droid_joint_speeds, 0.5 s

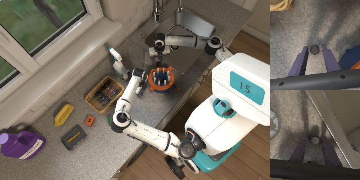R joints 91 8 -92 52 92 -89 -106, 589 -74 24, 0 0 -100, -51 -86 0, 38. L joints 106 34 -113 95 -77 76 79, 484 165 24, 0 0 -100, 37 -93 0, 38. Torso joints 374. Base. Camera 39 439 1211, 37 -20 -91, -60 -79 -8

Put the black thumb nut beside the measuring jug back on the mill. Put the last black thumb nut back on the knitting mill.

[-0.01, 0.00, 0.00, 0.01, -0.01, 0.01, 0.00, 1.00, -0.01, 0.00, -0.01, 0.00, -0.01, -0.01, 0.00, 1.00, 0.000, 0.000, 0.000, 0.000]
